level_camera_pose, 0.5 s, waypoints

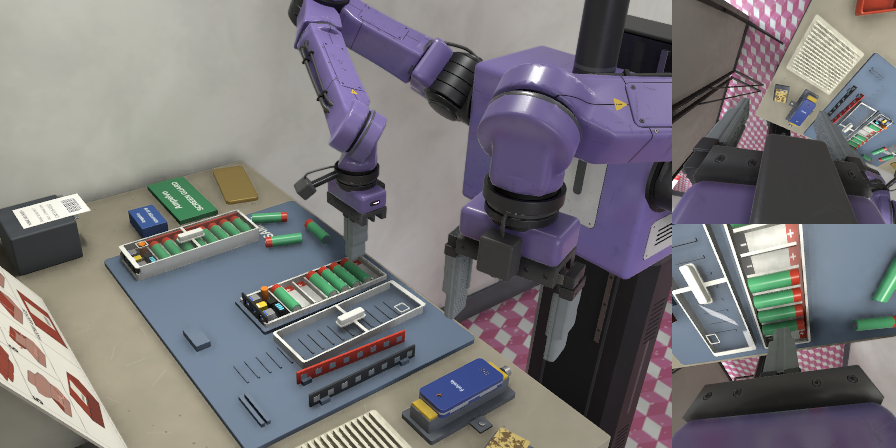R 34 641 1008, 0 100 0, -57 0 82, 0. L 164 438 558, 0 100 0, -80 0 60, 94. Base. Camera 1505, 0 51 86, 100 0 0
R509660502500600500443500582000 L541609389500600500420500560094 B500500500

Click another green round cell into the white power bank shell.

R509660502500600500443500582001 B496500500
